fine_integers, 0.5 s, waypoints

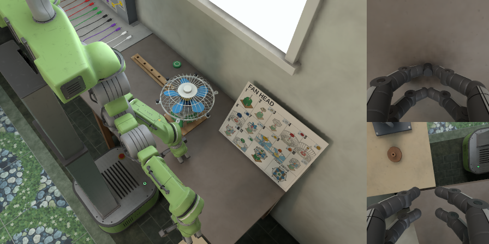R 15 -662 268, 0 0 -100, 13 99 0, 20, tips 19 -18 146, 18 18 147, -18 19 147, -18 -18 147. L 263 -351 20, 19 -3 -98, 17 99 0, 9, tips 19 12 146, 18 -13 145, -18 -6 143, -18 6 143. Base. Camera -165 -854 1350, 35 40 -84, 75 -66 0
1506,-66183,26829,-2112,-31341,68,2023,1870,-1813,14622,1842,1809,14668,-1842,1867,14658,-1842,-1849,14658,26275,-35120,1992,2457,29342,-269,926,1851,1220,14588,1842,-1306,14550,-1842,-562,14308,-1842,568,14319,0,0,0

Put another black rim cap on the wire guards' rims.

1484,-66198,26846,-2112,-31345,63,2049,1869,-1763,14622,1842,1840,14678,-1842,1792,14594,-1842,-1822,14578,25911,-34923,4939,3036,29360,-331,0,1858,-63,14073,1842,561,13754,-1842,488,13824,-1842,-496,13751,-7,-4,2
